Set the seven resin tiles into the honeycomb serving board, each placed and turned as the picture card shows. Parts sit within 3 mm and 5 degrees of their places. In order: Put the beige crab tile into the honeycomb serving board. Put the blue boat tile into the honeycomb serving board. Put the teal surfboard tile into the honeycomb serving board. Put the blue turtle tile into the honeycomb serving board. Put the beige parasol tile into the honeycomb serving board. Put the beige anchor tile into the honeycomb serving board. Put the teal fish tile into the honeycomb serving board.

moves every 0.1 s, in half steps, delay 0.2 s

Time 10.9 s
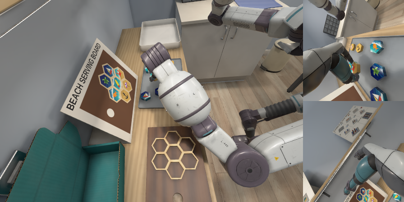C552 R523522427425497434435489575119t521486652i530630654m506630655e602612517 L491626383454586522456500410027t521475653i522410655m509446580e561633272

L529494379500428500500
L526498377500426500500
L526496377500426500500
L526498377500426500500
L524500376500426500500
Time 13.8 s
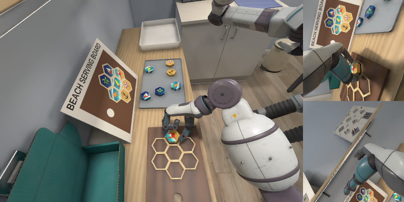C552 R523522427425497434435489575119t521486652i530630654m506630655e602612517 L505634309474585455587500450027t521475653i522410655m509445579e590635230

L500506500
hold
hold
hold
L500502500t501493499i501507499
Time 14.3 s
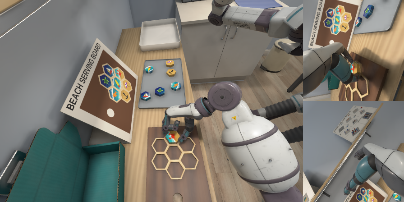C552 R524522427425497434435489575119t521486652i530630654m506630655e602612517 L505636309474585455587500450028t521476653i522410655m509445579e591636230

Lt500498500i500502500
L500502500t500501500i500499500
hold
L500500500t500501500i500499500
L500496500t501501500
L500484500t501503500i500497500
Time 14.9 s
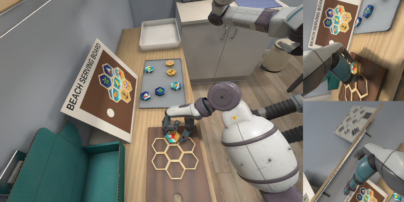C552 R524522427425497434435489575119t521486652i530630654m506630655e602612517 L505636309474585455587500450030t521477653i522408655m509445579e591636230

L498470501t501507500i500493500m500501504
L497462509500506500500t500506500m500500507
L492462521499516498500t500504500m500499509
L481470541500532500500m500500508
L472478559500546500500m500500506
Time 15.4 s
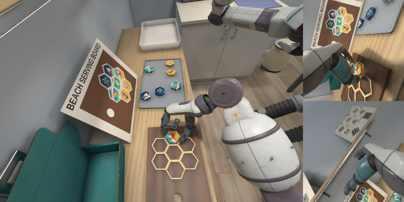C552 R523522427425497434435489575119t521486652i530630654m506630655e602612517 L505632310473585456586500449038t522482653i522402655m509446582e589634231

L463488573500558500500m500501504
L459490585502566499500m500500503
L454494591502570499500
L452496591502572499500
L452500590502572499500
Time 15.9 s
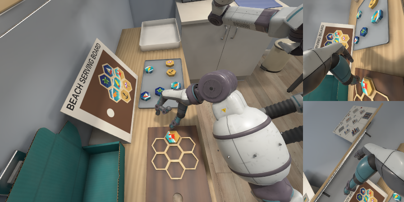C552 R524522427425497434435489575119t521486652i530630654m506630655e602612517 L497626326458586469558499419040t522484653i522401655m509446592e583633236

L451500588502572499500
L451504588502572499500
L449508588502572499500
L454514583502564499500
L460522570502554499500
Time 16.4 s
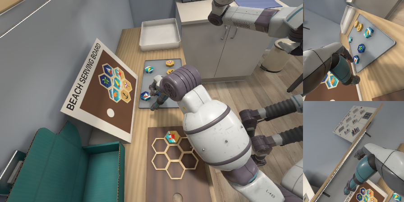C552 R523522427425497434435489575119t521486652i530630654m506630655e602612516 L485626350449586500499499400040t522484653i522401655m509445593e571632251

L473526548500538500500
L483530528501524502500
L491522513
L498514507500504500500
L499504502
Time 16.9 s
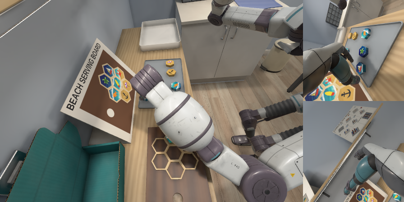C552 R523522427425497434435489575119t521486652i530630654m506630655e602612517 L476631366454586521458500409040t522484653i522401655m509445593e562632269

hold
hold
hold
hold
L500512500500502500500t500496500i500503500
L500522500500504500500t500497500
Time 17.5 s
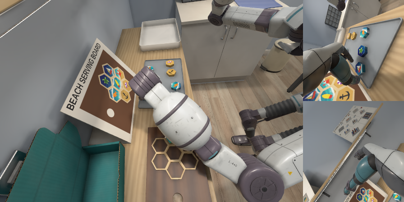C552 R523522427425497434435489575119t521486652i530630654m506630655e602612517 L476633367455586522457500410040t522484653i522401655m509445593e562632270

L498532501t500493500i500506500m500500497
L498528501t500498500i500502500m499500500e505508494
L501522502t500496500i500504500m500500501
L502512499t499497500i500505500
L500506500t500496500
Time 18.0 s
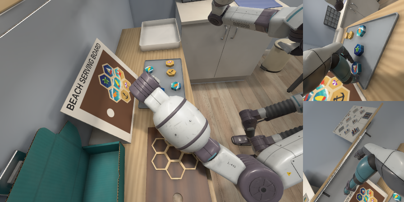C552 R523522427425497434435489575119t521486652i530630654m506630655e602612517 L475639367455586523455500411032t522479653i522406655m508446592e563635269

Lt500496500i500504500
L500502500t500499500
Lt501496499i501506499m500500498
Lt501492499i501509498m500501496
Lt501491499i501510498
Lt501490499m500500496
L500494500m500500496
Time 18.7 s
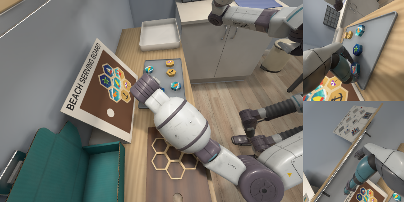C552 R523522427425497434435489575119t521486652i530630654m506630655e602612517 L476640367455586523455500411028t521476653i522410654m509446590e563635269

L500480500m500500496
L501462496500498500500m500500496
L504446486500490500500
L511446466500476500500m500500496
L518458442500462500500
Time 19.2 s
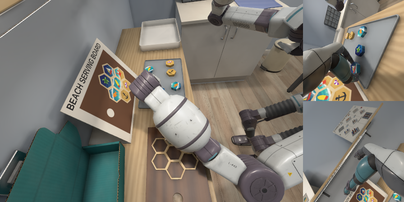C552 R523522427425497434435489575119t521486652i530630654m506630655e602612517 L476635367455586522456500410027t521476653i522410654m509446584e562634269

L525474422500448500500m500500496
L527482408501436502500
L527488400501430502500
L528490398502430501500m500498499
L529496400502430499500
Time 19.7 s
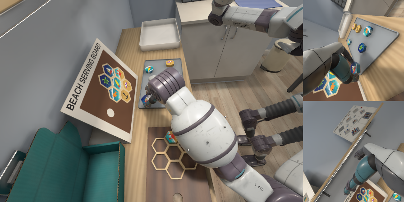C552 R523522427425497434435489575119t521486652i530630654m506630655e602612517 L480627348449586501497499400027t521476653i522410654m509446580e569632254

L526498398500430500500e546488436
L524500399500428500500
L524502397500428500500
L521504404500432500500
L517508411498438499500
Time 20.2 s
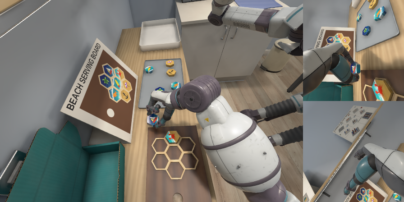C552 R523522427425497434435489575119t521486652i530630654m506630655e602613517 L487626321457586472556501417028t521476653i522410654m509444579e582631236

L513512431498452499500
L508516456498468499500
L506514477498484499500
L503510491498492499500
L501506496
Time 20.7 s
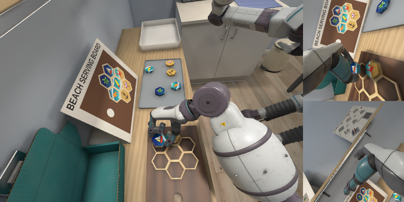C552 R523522427425497434435489575119t521486652i530630654m506630655e602612517 L492628303473586457585501448028t521476653i522410654m509444579e588630230

hold
hold
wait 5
L500510500500498500500
L498520501500496500500
L498524501
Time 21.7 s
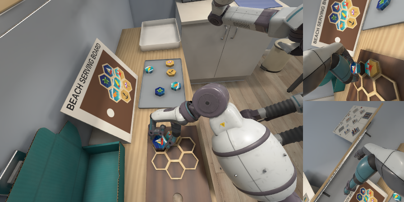C552 R523522427425497434435489575119t521486652i530630654m506630655e602612517 L492629302474586456586500449028t521476653i522410654m509444579e588631230

L498520501
L500514500
L500510500
L500508500
L500508500
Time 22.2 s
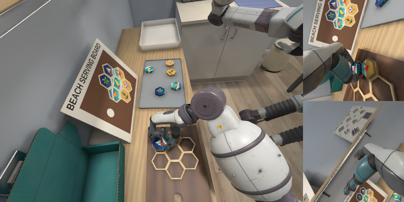C552 R523522427425497434435489575119t521486652i530630654m506630655e602612517 L492634302475586455587500451028t521476653i522410654m509444579e589633230

L500508500
L500506500
hold
L500502500
hold
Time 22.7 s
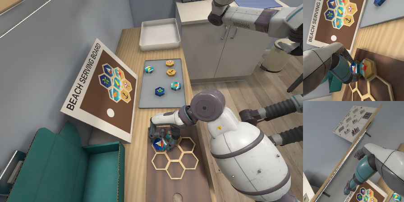C552 R524522427425497434435489575119t521486652i530630654m506630655e602612517 L492636302475586455587500451028t521476653i522411654m509444579e590634230

hold
hold
L500500500t501495499i501504499
L500502500t499500500i500501500
Lt500501500i500499500
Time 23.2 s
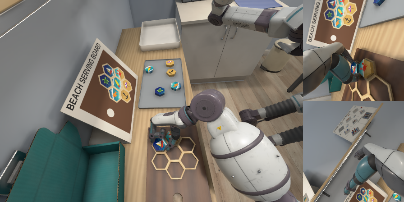C552 R523522427425497434435489575119t521486652i530630654m506630655e602612517 L492636302475586455587500451028t521476653i522410654m509444579e590634230

Lt500501500
L500498500t500501500i500499500e499492496
L500494500i500499500
L500482500t500505500i499495500m500500501
L501470502t500507500i499493500m500501506
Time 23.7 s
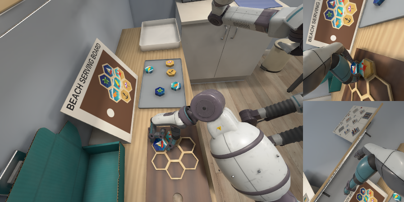C552 R523522427425497434435489575119t521486652i530630654m506630655e602613517 L492636302475586455587500451031t521478653i522409655m509444579e590634229

L500462513t501505500m500500507
L496464530m500500507
L493470561500504500500m500500507
L490480586m500501506
L489486612498506501500m500501505
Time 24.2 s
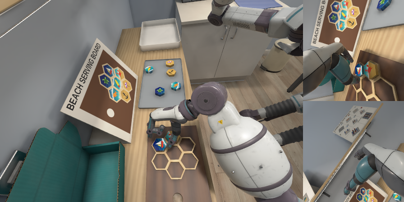C552 R524522427425497434435489575119t521486652i530630654m506630655e602613516 L491629306475586455587500451040t522484653i521402655m509444586e584631234

L487492625498506501500e432492587
L487494631498508501500
L488496633500508500500
L488498633500508500500
L488498633501508502500
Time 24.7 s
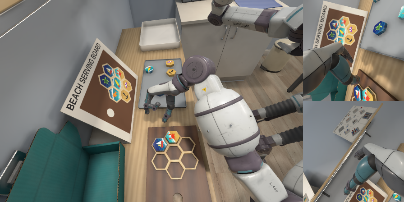C552 R523522427425497434435489575119t521486652i530630654m506630655e602612516 L488626331472585456585500447040t522484653i521401655m509446592e570629251

L487498631501508502500e456488597
L489500631501508502500
L489498631501508502500
L489502633501508502500
L487500631501508502500e473482606
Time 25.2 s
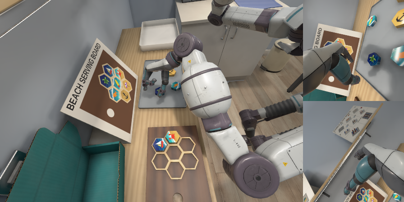C552 R523522427425497434435489575119t521486652i530630654m506630655e602612516 L485625365470585457581500441040t522484653i521401655m509446592e558627277

L487500631501508502500e477476605
L487504631501508502500
L486508629501508502500
L487516619501508502500
L490520601
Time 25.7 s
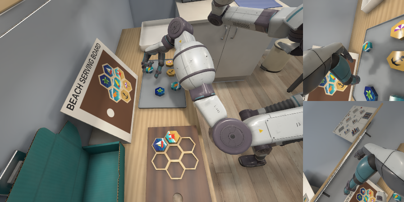C552 R523522427425497434435489575119t521486652i530630654m506630655e602612516 L481626402467585459577499436040t522484653i521401655m509445592e551622310

L493528569501504502500
L496528541502504501500
L497524518e503510503
L498514507
L499506502
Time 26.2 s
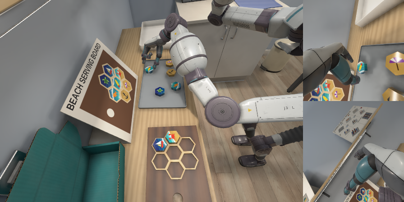C552 R524522427425497434435489575119t521486652i530630654m506630655e602612516 L480631421465585460575499433040t522484653i521401655m509445592e551623324

hold
hold
hold
hold
L499510498498502501500t499496500i500503500
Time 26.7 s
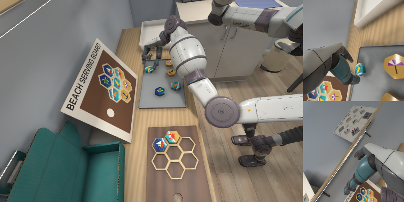C552 R523522427425497434435489575119t521486652i530630654m506630655e602612517 L479633422465585461574500433040t522484653i521401655m509445592e551623324

L499522498498504501500i501503500
L499530498500504500500t499499500i500501500
L499528498t500497500i500503500
L500522500t500496500i500505500
L500514500
Lt500496500i500505500
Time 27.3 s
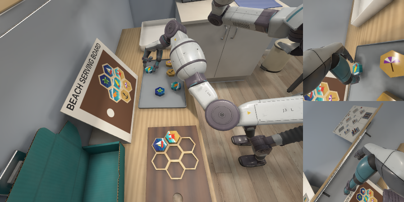C552 R523522427425497434435489575119t521486652i530630654m506630655e602613516 L479638422464585461573500431035t521480653i521405655m509445592e552627322

Lt500496500i500504500
Li500500501
Lt501498500i501503500
Lt501495499i501507499m500500497
Lt501492499i501511498m500501496
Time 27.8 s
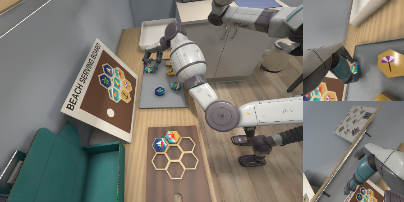C552 R523522427425497434435489575119t521486652i530630654m506630655e602612516 L479639422463585461573500431029t521476653i522408655m509445592e552627322

hold
L500494500t500490498i501510498m500500496
L500480500m500500496
L502464493500504500500m500500496
L505448482500508500500t501490499m500500496
